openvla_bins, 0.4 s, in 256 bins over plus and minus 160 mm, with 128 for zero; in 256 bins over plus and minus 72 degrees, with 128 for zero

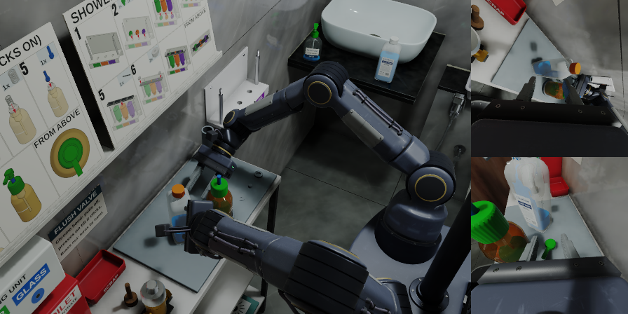R -107 95 1359, -52 85 -13, -80 -43 41, 46. L -109 153 1128, -32 5 95, 7 -99 8, 55. Base. Camera 1098, 1 -71 -70

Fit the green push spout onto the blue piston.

128 128 129 128 128 128 106 129 127 129 128 128 128 127 128 128 128
